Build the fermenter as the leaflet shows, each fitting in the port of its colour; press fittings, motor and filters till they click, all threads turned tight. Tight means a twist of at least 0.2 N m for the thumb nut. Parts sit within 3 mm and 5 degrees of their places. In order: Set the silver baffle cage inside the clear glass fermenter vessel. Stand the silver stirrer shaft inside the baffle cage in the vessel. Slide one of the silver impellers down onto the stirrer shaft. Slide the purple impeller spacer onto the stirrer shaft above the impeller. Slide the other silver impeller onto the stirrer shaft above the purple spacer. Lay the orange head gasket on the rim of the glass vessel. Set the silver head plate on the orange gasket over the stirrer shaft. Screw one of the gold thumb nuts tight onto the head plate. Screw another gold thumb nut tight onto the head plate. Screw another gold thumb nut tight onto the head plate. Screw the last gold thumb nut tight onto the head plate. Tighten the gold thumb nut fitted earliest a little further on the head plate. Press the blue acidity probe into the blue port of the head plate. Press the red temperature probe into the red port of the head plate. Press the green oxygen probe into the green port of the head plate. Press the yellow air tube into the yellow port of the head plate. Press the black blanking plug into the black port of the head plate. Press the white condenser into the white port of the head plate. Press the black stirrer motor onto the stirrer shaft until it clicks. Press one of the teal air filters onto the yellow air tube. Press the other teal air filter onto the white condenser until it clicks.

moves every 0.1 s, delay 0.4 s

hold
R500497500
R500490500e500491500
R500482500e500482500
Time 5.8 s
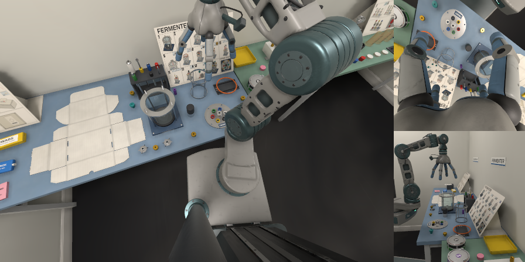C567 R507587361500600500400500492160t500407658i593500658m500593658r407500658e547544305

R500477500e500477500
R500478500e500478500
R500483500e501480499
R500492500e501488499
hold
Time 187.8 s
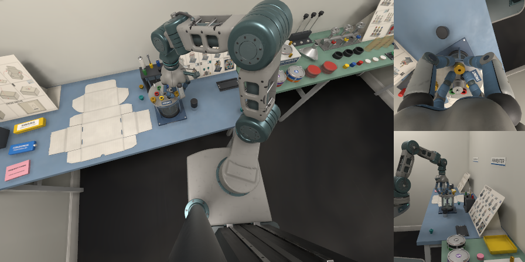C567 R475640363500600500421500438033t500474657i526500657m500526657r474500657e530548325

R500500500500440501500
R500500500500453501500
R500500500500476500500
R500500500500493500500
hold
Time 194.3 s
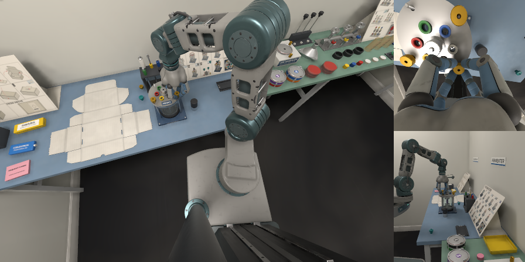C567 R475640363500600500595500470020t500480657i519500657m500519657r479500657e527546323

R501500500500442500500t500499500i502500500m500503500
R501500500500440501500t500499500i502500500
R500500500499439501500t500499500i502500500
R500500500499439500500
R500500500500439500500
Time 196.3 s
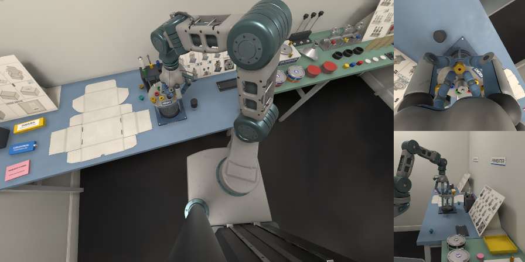C567 R475640363500600500410500456032t500474658i526500657m500526658r474500658e530548325

R500500500500439501500
R501500500500439500500
R500500500500455500500
R499500500500479500500
hold
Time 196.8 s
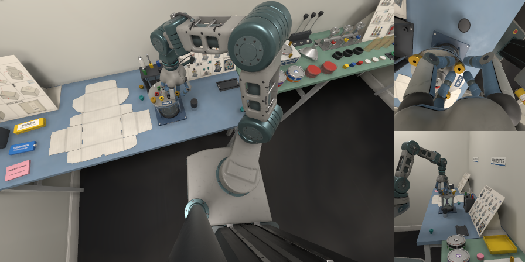C567 R475640363500600500499500400032t500474658i526500657m500526658r474500658e531549325

hold
R500500500500500500500t500501500m500498500r501500500
Rt500505500i496500500m500494500r505500500
hold
Rt500505500i496500500m500494500r505500500
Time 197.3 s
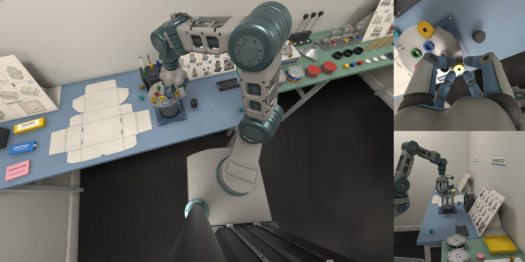C567 R475640363500600500559500419032t500474658i526500657m500526658r474500658e531549325

Rt500505500i496500500m500499500
Rt500500499i496500500r500500499
Rt500500499i496500500r500500499
Rt500505498i496500498m500492497r507500497
Rt500512496i489500494m500484493r516500493
Rt500513495i485500492m500482491r519500492
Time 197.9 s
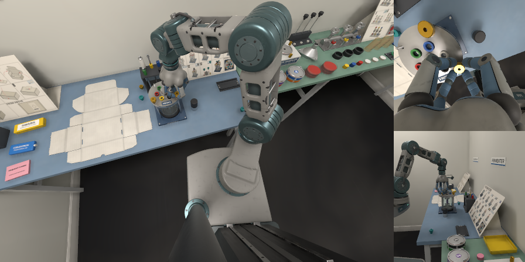C567 R475640363500600500559500419023t500479658i521500657m500522658r478500658e531549325

Rr517500492
R501500500500509500500m500482491r517500492
R501500500500522500500t500512494i485500492
R501500500500537500500m500481491r518500491
R500500500500548500500t500514493i483500491m500479489r520500490
R500500500500555500500t500515492i481500489m500477487r522500488
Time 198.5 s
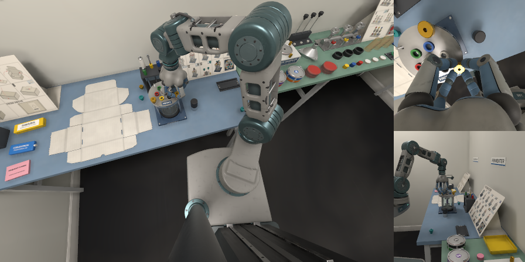C567 R475640363500600500558500418020t500481658i519500657m500520658r480500657e531549325

R500500500500557500500t500516492i480500489m500476487r523500488
R500500500500557499500
R500500500500557499500
R500500500500557500500e501501500
R500500500500557500500
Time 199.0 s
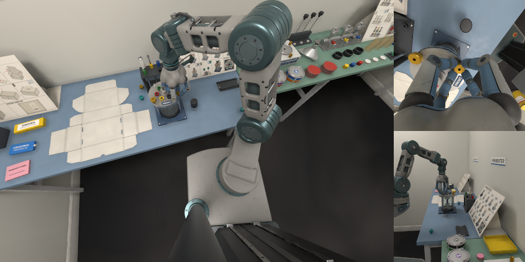C567 R475640363500600500483500401019t500481657i519500656m500520658r480500657e531548325

R500500500500557500500
R500500500500557499500
R501500500500557500500
R501500500500557500500
R501500500500557500500
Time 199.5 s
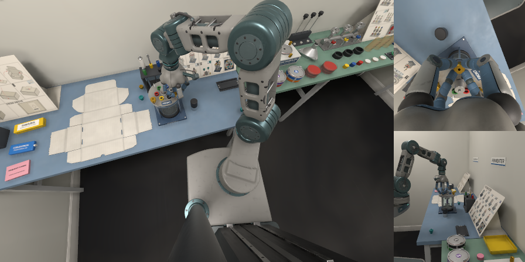C567 R475640363500600500407500464019t500481657i519500656m500520658r480500657e530548325

R500500501500557500500
R501499501500557500500
R501500500500557500500e500501501
R501500500500557500500
R501499500500557500500
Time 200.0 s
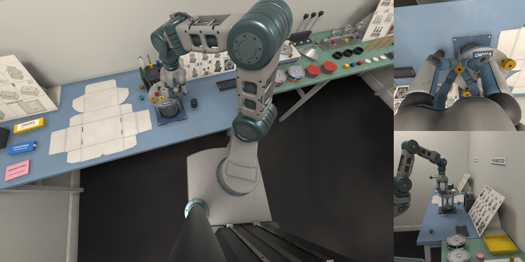C567 R475640363500600500422500562019t500481657i519500656m500520658r481500657e530547324

R501500501500557500500
R501500500500557500500
R501499500500557500500
R501499500500557500500
R501499500500557500500
